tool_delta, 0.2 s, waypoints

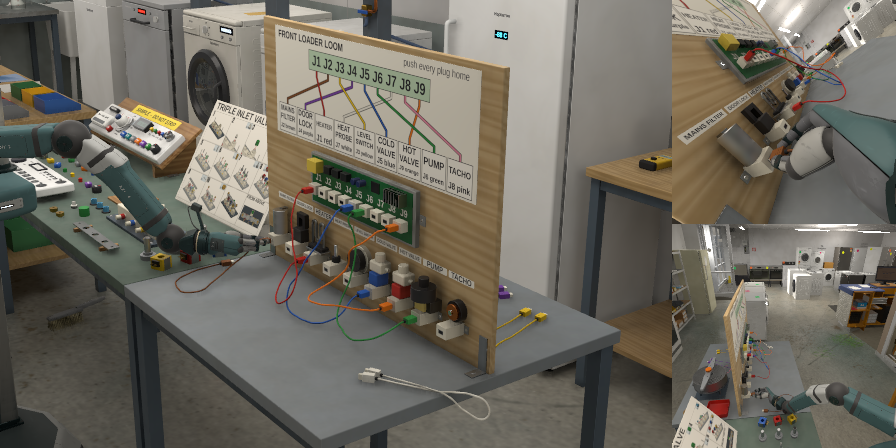R -197 917 2494, 86 12 50, 50 -1 -87, 2, tips 13 37 123, 16 62 125, 7 45 63. Base. Camera 995, 0 33 94, 100 1 0

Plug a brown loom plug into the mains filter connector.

R501499511501500499498t508541477i510457473m500500500 B500500500
